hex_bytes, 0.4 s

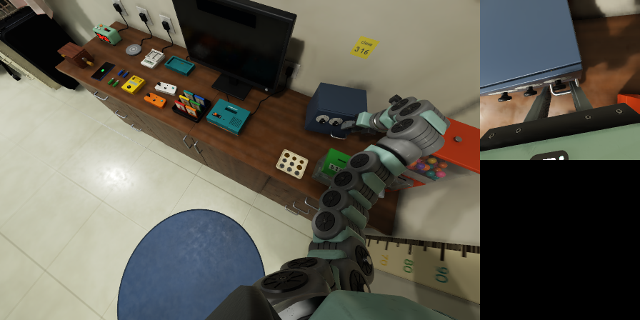R 495 624 398, -3 92 40, 96 13 -23, 39. Base. Camera 743, 0 93 36, 100 0 0

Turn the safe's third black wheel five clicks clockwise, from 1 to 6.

8078016E4800800800A4B800800800
